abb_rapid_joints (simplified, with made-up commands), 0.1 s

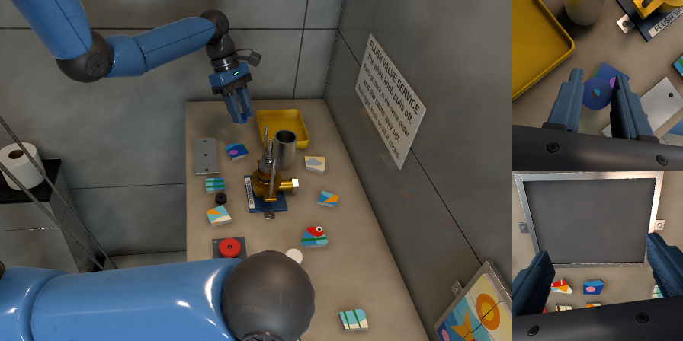R joints 24 -12 125 0 -114 -24, 327 -324 198, 0 0 -100, 0 100 0, 94. L joints 30 10 80 28 -90 93, 498 334 109, 24 -40 -88, -84 -53 1, 30. Torso joints 827. Base. Camera 253 -473 722, 25 68 -69, 96 -29 6
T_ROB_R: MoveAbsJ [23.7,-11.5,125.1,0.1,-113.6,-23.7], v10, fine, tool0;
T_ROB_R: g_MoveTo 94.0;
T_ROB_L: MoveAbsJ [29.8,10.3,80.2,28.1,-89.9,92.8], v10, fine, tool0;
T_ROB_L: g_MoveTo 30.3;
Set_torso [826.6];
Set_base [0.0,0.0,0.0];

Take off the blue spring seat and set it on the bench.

T_ROB_L: MoveAbsJ [33.1,16.2,64.2,28.7,-85.9,78.1], v800, fine, tool0;
T_ROB_L: g_MoveTo 19.5;
Set_base [0.1,0.0,0.0];
